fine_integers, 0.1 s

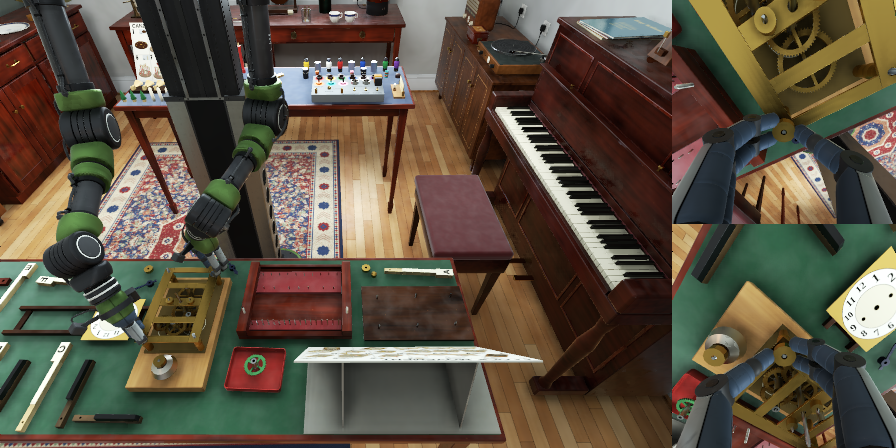R 581 -56 907, -1 -1 -100, -69 -73 1, 16, tips 0 -18 145, 12 14 146, -12 16 146. L 392 70 907, 1 0 -100, -58 -82 -1, 16, tips 0 19 145, 12 -14 146, -12 -14 146. Base. Camera 980 401 1655, -71 0 -71, 1 100 -1
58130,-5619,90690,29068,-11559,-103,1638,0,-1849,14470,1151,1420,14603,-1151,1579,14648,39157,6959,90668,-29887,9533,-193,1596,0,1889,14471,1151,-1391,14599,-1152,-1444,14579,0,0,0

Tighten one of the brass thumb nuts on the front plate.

58234,-5605,90741,26566,-16721,108,135,0,-1120,14229,1152,969,14424,-1152,844,14440,39013,6936,90738,-27756,14721,2,100,0,1488,14339,1152,-1028,14461,-1152,-1092,14451,-10,3,-3
